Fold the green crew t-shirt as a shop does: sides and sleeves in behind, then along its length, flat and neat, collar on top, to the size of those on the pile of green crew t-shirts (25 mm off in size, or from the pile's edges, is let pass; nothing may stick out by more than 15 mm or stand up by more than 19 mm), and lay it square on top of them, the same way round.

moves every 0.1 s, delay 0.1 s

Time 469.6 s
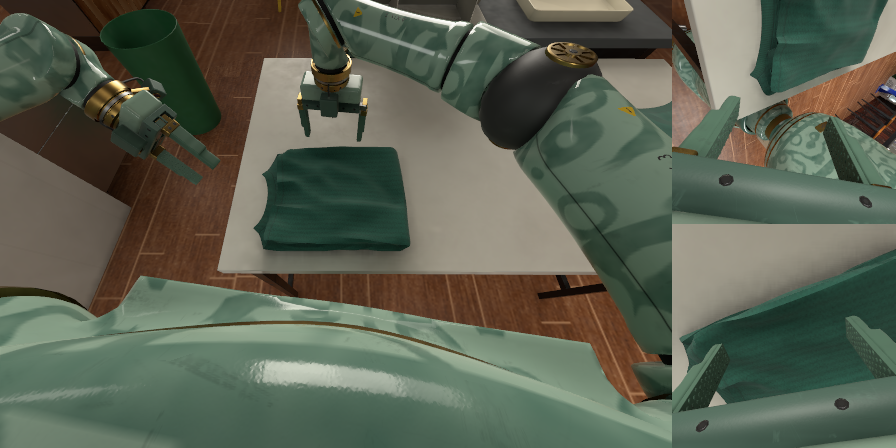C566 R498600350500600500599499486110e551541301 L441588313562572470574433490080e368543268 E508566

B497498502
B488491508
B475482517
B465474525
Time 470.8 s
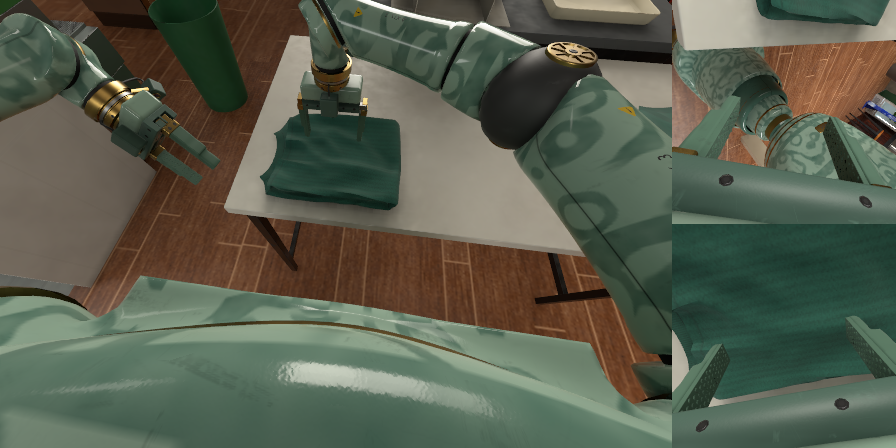C566 R498600350500600500599500486110e551541301 L440588313562573470574433490080e367543268 E508566

hold
hold
hold
hold
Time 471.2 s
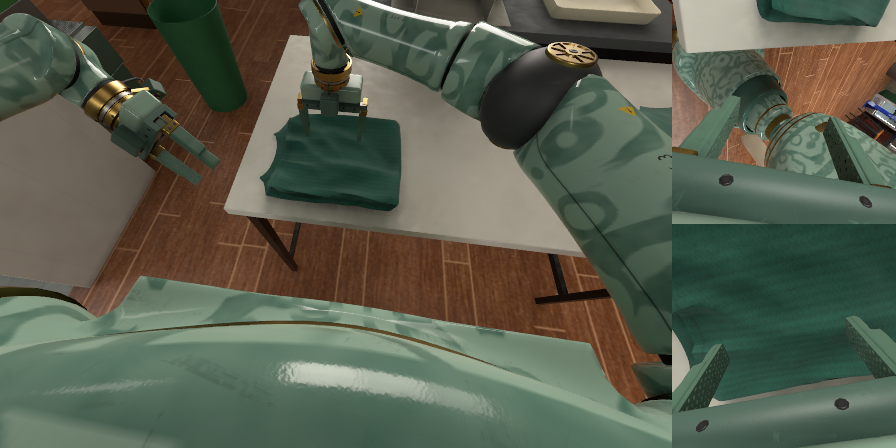C566 R498600350500600500599500486110e551541301 L440588313562573470574433490080e368543268 E508566

R500502500 L500501500
R500508499e501502503 L500507499e500512501
R500517500e504507507 L500517500e500523501
R501524501499500500500e506513509 L500524500499500500500e500529502
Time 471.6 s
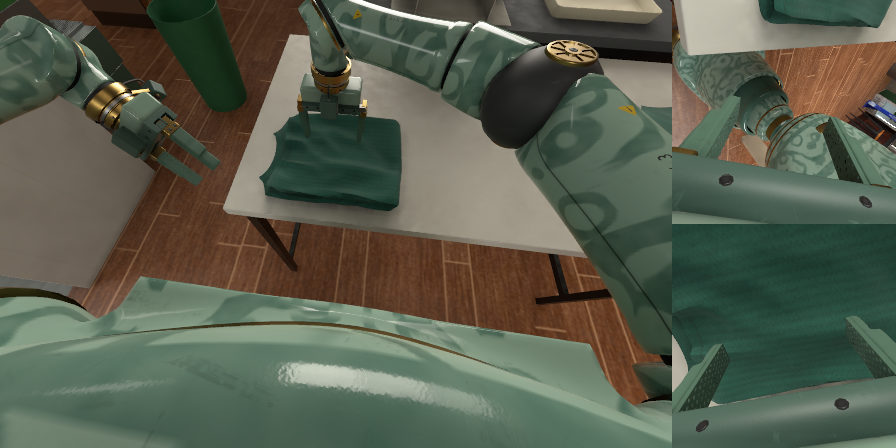C566 R497601349501600500599499486110e551540301 L440589312562573470574433490080e367545268 E508566

R500523501e506514509 L500523501e499526501
R500519499e507512509 L500520499e499523501
R500512498501500500500e507506508 L500513498501500500500e498518500
R501503499e504499504 Le499510499
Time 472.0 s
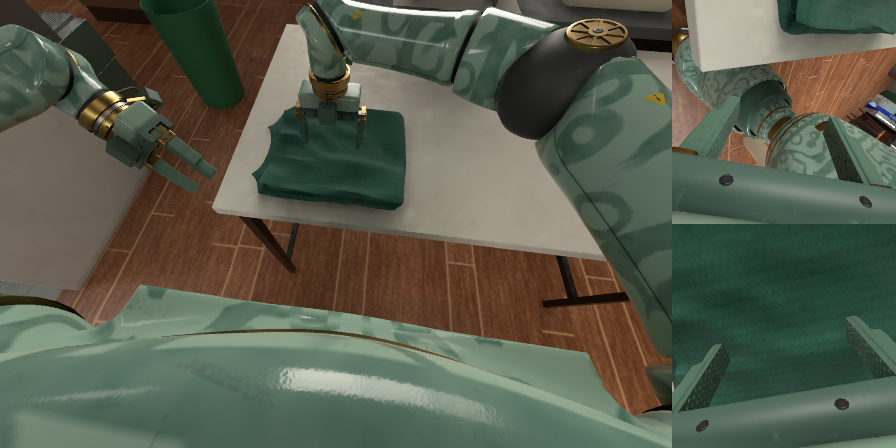C566 R497600344500600499599500486110e554535300 L440588307562573470574433490080e366545263 E508566

Re501496500
hold
hold
hold
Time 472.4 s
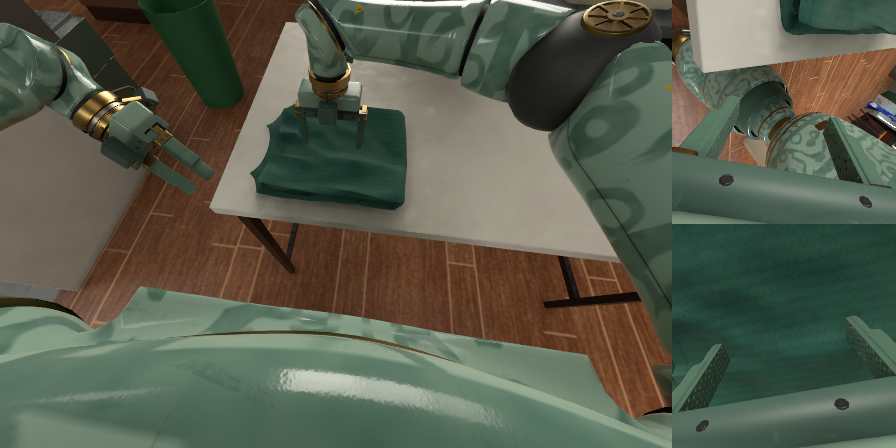C566 R497600344500600500599500486110e554534300 L440588307562573470574433490080e366546263 E508566

R500503500
R500506499
R500509499
R500511500
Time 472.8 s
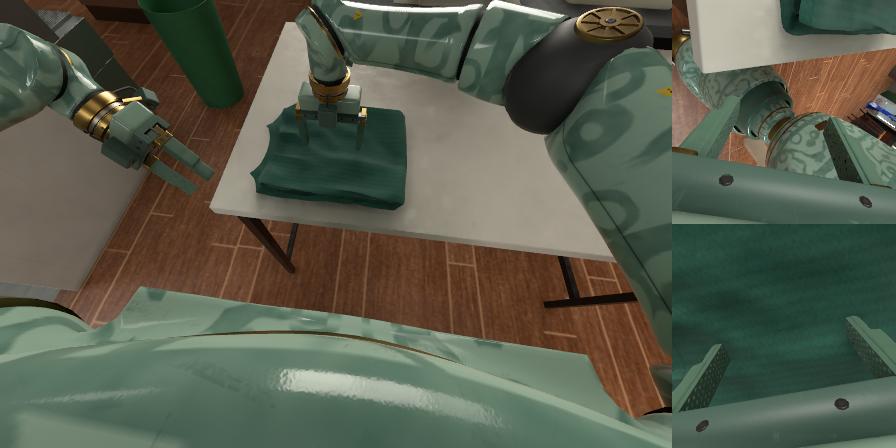C566 R497602344500600500599500486110e554535300 L440588307562573470574433490080e366546263 E508566

R500510500
R501508499
R501504499
hold
